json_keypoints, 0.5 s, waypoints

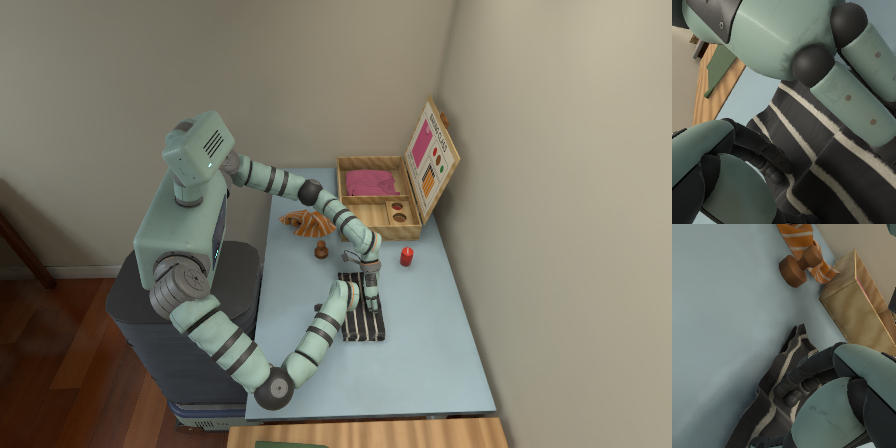R 479 -64 14, 13 -1 -99, 5 100 0, 37, tips 12 15 104, 18 64 105, 4 65 105. L 562 -64 14, 17 0 -98, -1 100 0, 38, tips 13 -14 104, 17 -64 105, 3 -64 105. Base. Camera 411 -762 1042, 3 72 -70, 100 -3 2
{"right": {"points": [463.1, -63.2, 132.6, 477.7, -92.0, 13.6, 480.6, -35.6, 13.7], "thumb": [12.4, 15.4, 104.4], "index": [17.5, 63.9, 104.9], "middle": [3.9, 65.1, 104.8]}, "left": {"points": [541.1, -64.4, 131.7, 561.5, -35.5, 13.4, 562.3, -93.3, 13.6], "thumb": [12.6, -13.6, 104.4], "index": [17.5, -63.7, 105.2], "middle": [3.2, -64.3, 105.0]}, "base": [0.0, 0.0, 0.000]}

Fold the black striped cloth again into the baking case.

{"right": {"points": [463.9, -62.5, 129.3, 479.1, -80.8, 10.4, 480.9, -46.5, 10.3], "thumb": [13.4, 27.7, 102.7], "index": [17.5, 53.6, 103.4], "middle": [3.9, 58.0, 104.0]}, "left": {"points": [542.1, -65.1, 128.7, 562.6, -49.9, 10.5, 563.0, -79.1, 10.5], "thumb": [14.0, -32.5, 100.9], "index": [17.4, -52.6, 103.1], "middle": [3.2, -57.0, 104.1]}, "base": [0.0, -0.1, 0.000]}
